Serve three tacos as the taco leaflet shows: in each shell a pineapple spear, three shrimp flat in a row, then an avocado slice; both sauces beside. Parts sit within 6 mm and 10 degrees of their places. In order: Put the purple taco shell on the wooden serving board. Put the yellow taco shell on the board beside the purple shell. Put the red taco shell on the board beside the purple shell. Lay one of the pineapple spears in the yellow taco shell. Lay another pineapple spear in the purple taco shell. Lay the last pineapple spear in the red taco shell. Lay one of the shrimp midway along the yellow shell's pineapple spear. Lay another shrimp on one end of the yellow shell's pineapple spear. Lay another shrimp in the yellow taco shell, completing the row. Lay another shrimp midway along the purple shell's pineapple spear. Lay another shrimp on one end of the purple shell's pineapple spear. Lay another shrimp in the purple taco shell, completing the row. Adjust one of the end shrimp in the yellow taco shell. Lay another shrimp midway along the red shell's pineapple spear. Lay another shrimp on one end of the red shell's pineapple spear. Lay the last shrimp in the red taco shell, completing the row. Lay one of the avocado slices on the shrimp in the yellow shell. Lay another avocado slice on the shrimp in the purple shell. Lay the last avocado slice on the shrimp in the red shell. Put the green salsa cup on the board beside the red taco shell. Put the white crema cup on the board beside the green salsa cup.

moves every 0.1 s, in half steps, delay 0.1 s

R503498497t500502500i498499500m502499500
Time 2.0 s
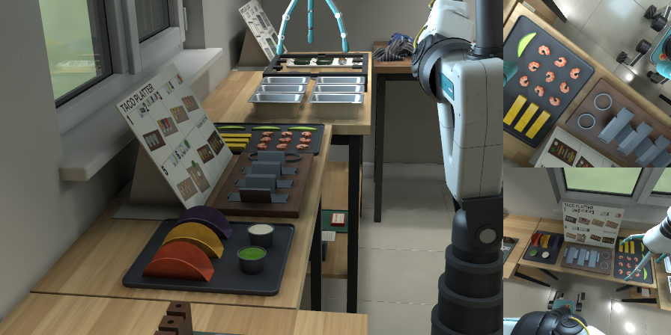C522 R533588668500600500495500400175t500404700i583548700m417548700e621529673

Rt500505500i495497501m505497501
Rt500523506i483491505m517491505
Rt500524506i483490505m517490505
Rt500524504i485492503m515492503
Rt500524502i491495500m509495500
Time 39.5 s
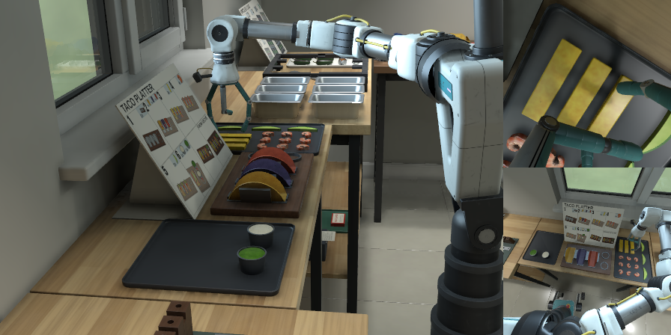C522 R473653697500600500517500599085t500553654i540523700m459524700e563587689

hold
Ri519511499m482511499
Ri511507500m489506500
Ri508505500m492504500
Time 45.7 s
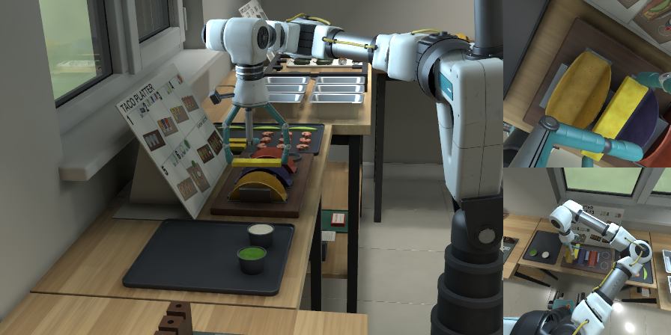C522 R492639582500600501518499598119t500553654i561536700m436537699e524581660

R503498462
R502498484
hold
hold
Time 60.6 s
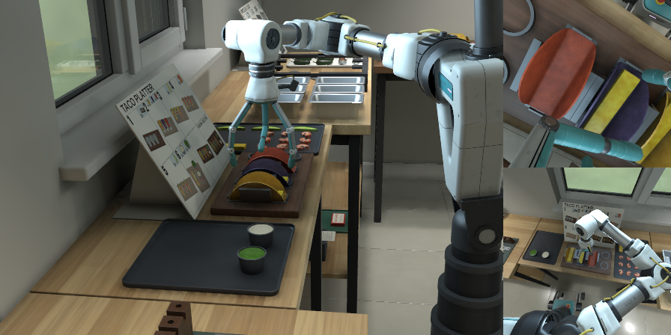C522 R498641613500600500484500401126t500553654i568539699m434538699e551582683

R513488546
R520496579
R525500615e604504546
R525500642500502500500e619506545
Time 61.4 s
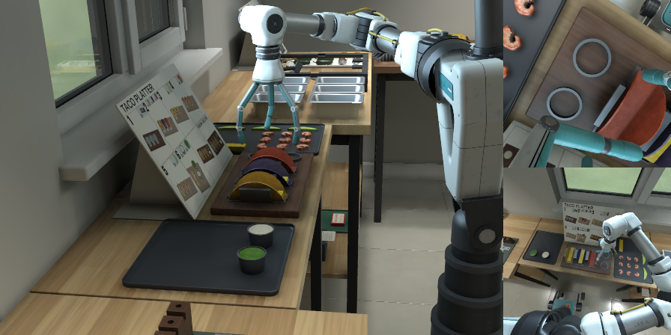C522 R503641650500600499483499401126t500553654i568539699m434538699e581584694

R462528657
R440532652502502500500
R412532633
R391532611
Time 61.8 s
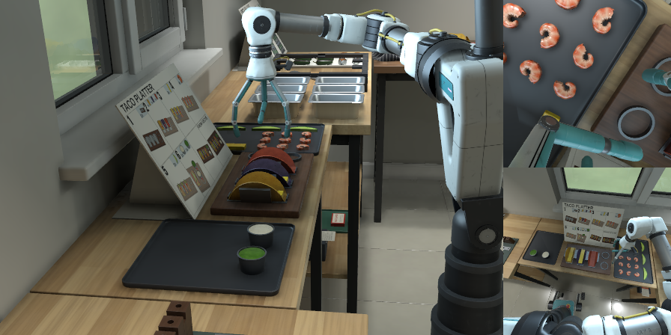C522 R496646678501600499482499402126t500553654i568539699m434538699e581586694

R382528578e396500472
R391526550
R420518526505502503500
R453510509
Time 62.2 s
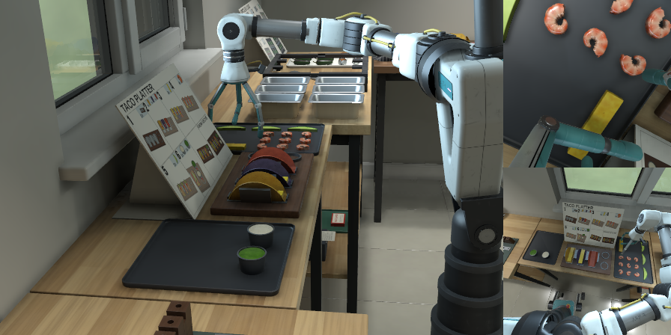C522 R477652692501600498482499402126t500553654i568539699m434538699e565586690

R477504501
hold
hold
hold
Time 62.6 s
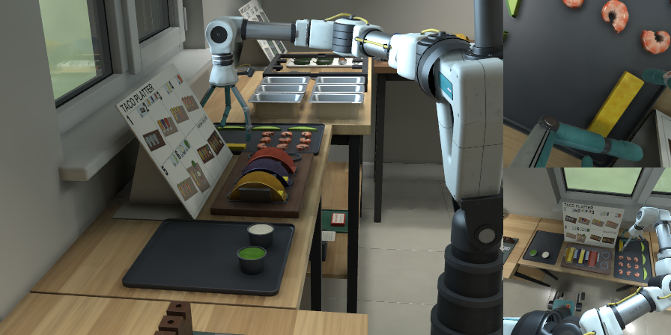C522 R473653693500600500481500402126t500553654i568539699m434538699e562586689

hold
R503496497500500500500m498501500
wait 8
R505506497
R507516496
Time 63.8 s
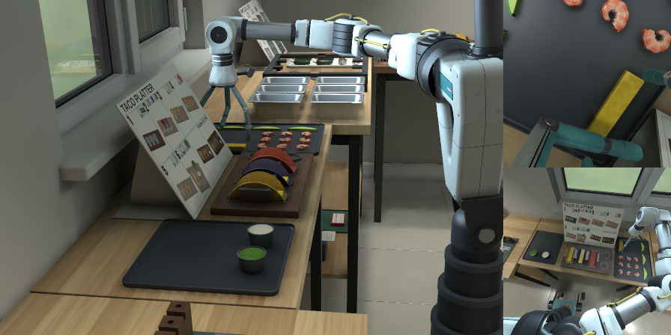C522 R473653693500600500481500402127t500553654i568539699m432539699e562586689

R507522498
R505522497
R503518497
R503512497
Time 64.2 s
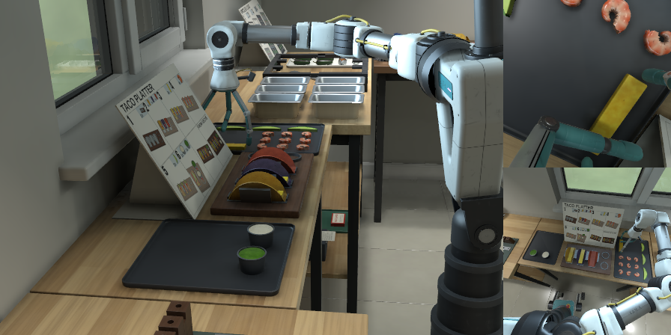C522 R473657693500600500481500402127t500553654i568539699m432539699e563587689

hold
hold
hold
Ri496497501m504498501
hold
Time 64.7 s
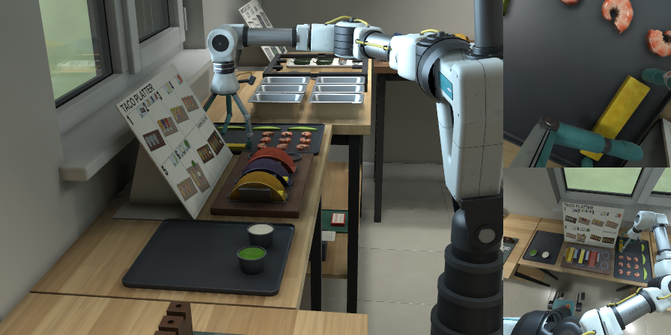C522 R474659693500600500481500402126t500553654i567539699m433539700e563588689

hold
Ri498499500m502499500
hold
Ri498499500
Rm502499500
hold
Ri498500500
Rm502499500
Ri498501500
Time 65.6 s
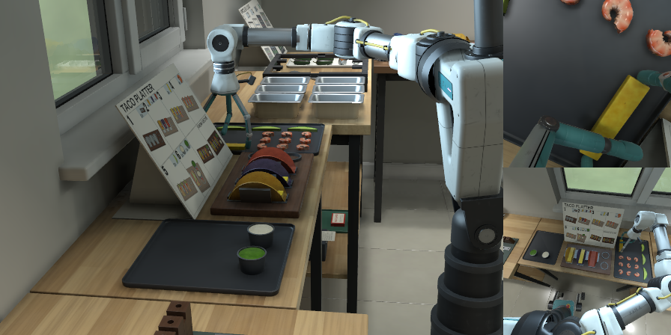C522 R474659693500600500481500402120t500553654i563536700m436536700e563588689

Rm503500500
Ri497501500
Rm504501500
R502486499
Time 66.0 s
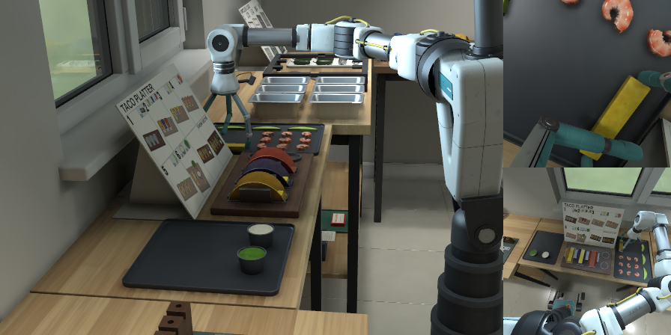C522 R474659693500600500481500402120t500553654i563537700m437536700e563588689

R505466497
R514440493
R532414487
R555404470
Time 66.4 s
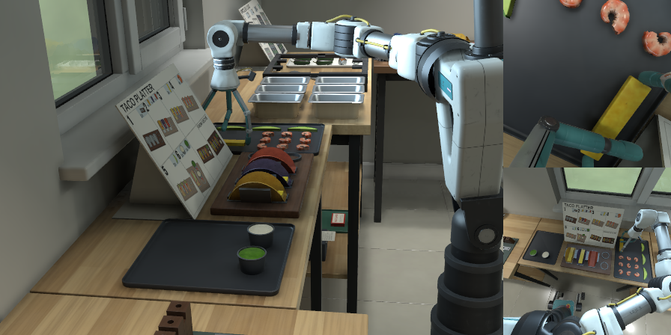C522 R475653693500600500481500402120t500553654i563538700m438537700e565585690

R579414445
R591438415
R591466388500498500500
R580486365
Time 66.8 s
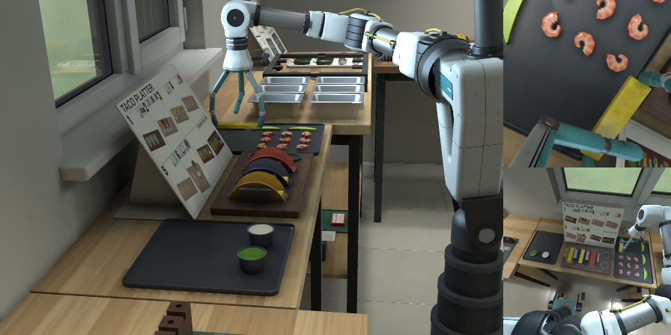C522 R487639683499600501481501402120t500553654i563538700m438537700e576584693

R567496352499498498500
R556500347497498497500e494498499
R546500345e479496495
R536500352499498498500e463494491
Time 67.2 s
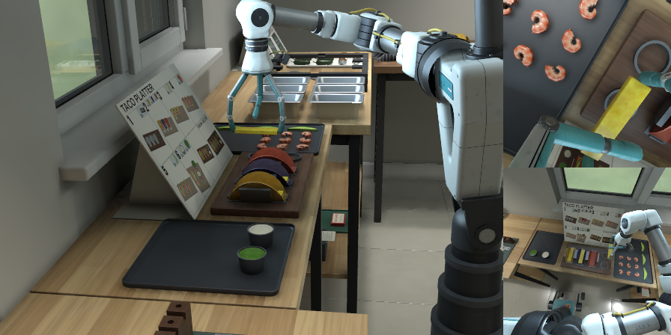C522 R498639658499600501482501402120t500553654i563538700m438537700e577584693

R528500369499498498500
R521500398
R514500433
R509498465
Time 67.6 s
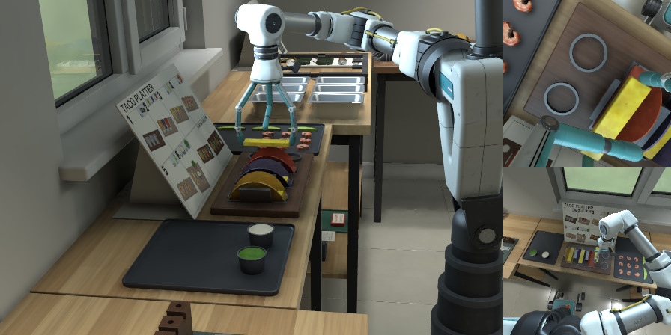C522 R503639637500600501483501401120t500553654i563538700m438537700e569583691

hold
hold
hold
hold
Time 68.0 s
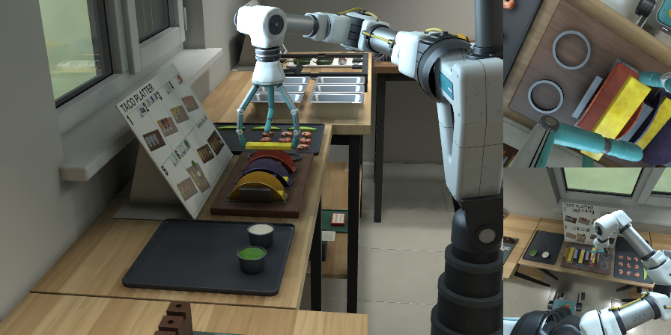C522 R503639634500600500483501401120t500553654i563538700m438537700e568583691

R502510499
R502524500498498500500
R502542500
R502552500
R500552498500500502500
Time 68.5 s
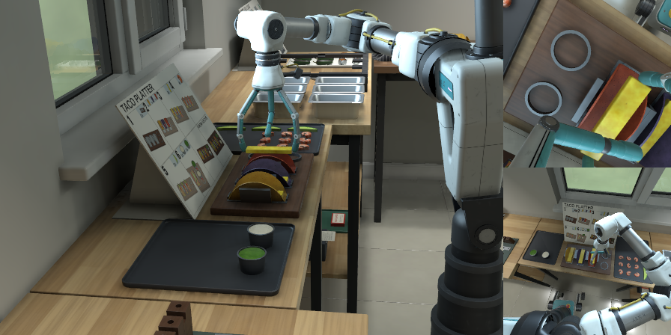C522 R503644635501600500484500401120t500553654i563538700m438537700e570585691

R503544497
R502530499
R502518499
R500508498
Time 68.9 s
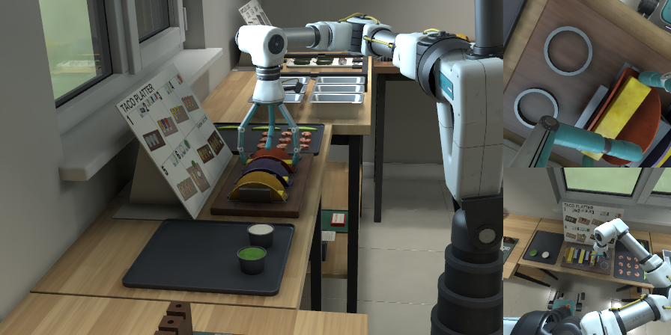C522 R503652635500600499484500401120t500553654i563538700m438537700e571586692

hold
hold
hold
Ri503502500m498501500
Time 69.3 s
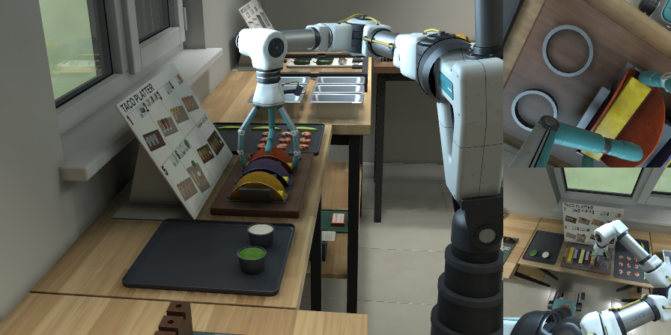C522 R503653635500600499484499401120t500553654i563538700m438537700e571587692

Rm497502500
Ri504502500
Ri503501500m498501500
Rm499500500
Ri501500500
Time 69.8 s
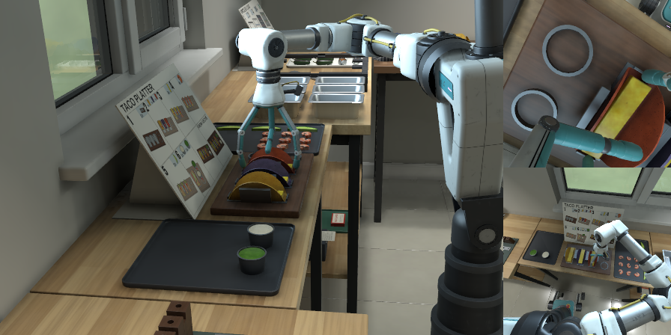C522 R503653635500600499484499401125t500553654i568539700m434538700e571587692

Ri500499500m500499500
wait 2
R503472497
R503444497
R503424497
R502424499
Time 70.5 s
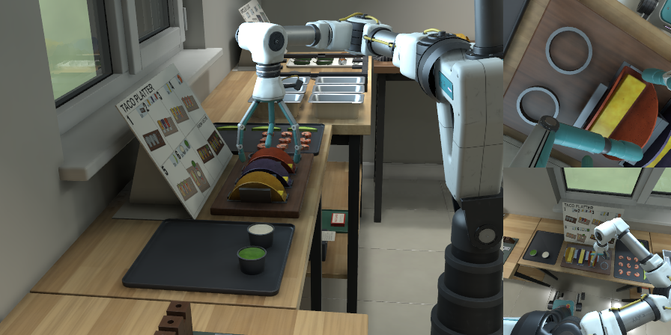C522 R503646635500600499484499401125t500553654i568539700m434538700e570585691

R502446500500498500500
R502472507500494500500
R505490530498482500500
R511498558496466499500
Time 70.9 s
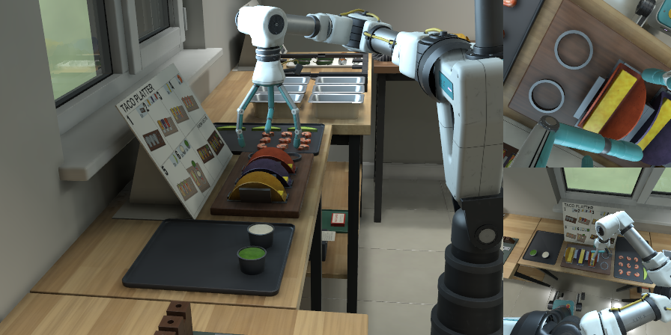C522 R503639636500600499488499401125t500553654i568539700m434538700e571584692

R516506596492444498500
R519516626490426500500
R520530647488416497500
R520542653488412497500
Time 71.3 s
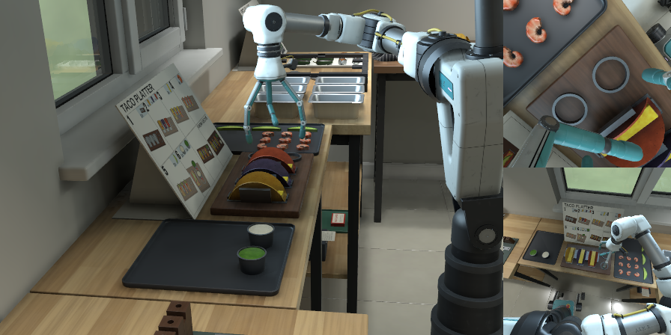C522 R506642656503600493526493404125t500553654i568539700m434538700e585585695

R520550639491418496500
R517552615493430496500
R512544579497450497500
R508532545498470500500
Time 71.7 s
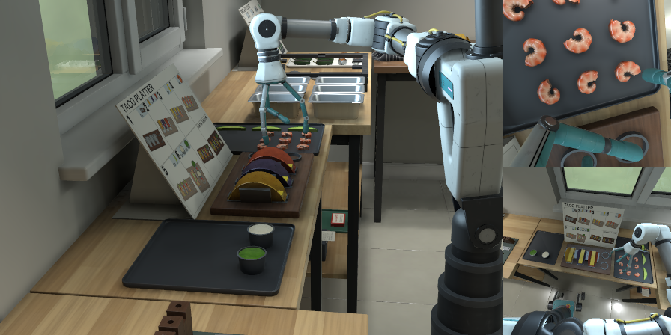C522 R509651677509599489564486424125t500553654i568539700m434538700e591586695

R504516519
R503506505
R502500499502498500500
hold
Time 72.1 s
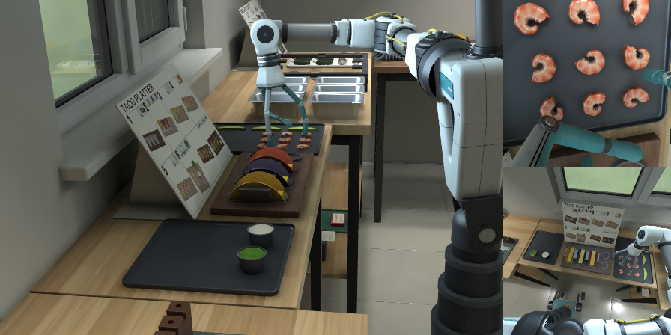C522 R509653680510599490568486428125t500553654i568539700m434538700e591587695

hold
hold
Ri485491502m518489502
Ri479488503m520488502
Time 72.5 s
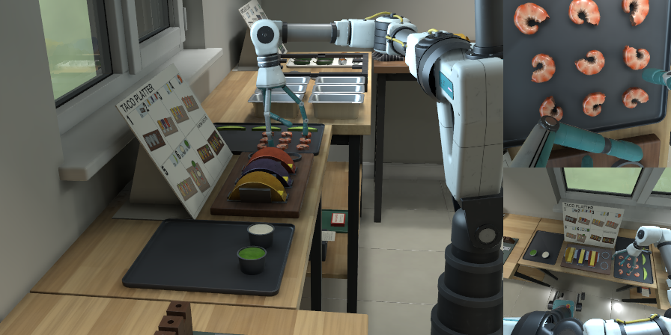C522 R510654680510599490568486428120t500553654i565537700m438536700e591587695

Ri479488502m520488501
Ri480488500m520488499
Ri483490499m517490498
Ri486492498
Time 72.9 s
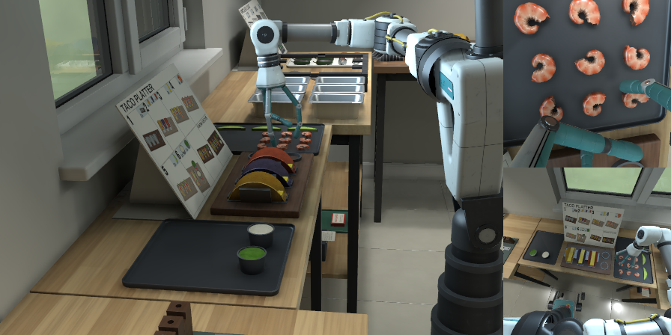C522 R509653680510599490568486428077t500553654i537521702m466519700e591587695

Ri492496498
hold
Rm501500500
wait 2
R504498499500510500500
R506502499500518500500
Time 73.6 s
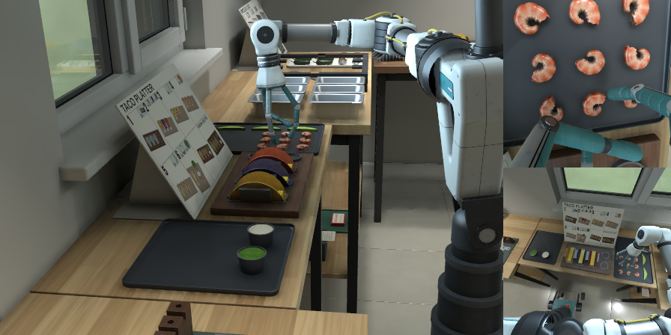C522 R509653680510599490568486428067t500553654i529517700m471517700e591587695

R506508499500520500500
R506512499500518500500
R504518499500512500500
R502520499
